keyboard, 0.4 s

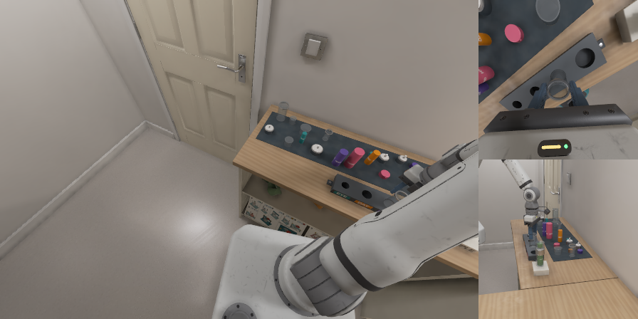R 559 616 264, 0 100 0, 50 0 -86, 44. Base. Camera 1569, 0 83 56, 100 0 0

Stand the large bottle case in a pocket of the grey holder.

> f11 x5
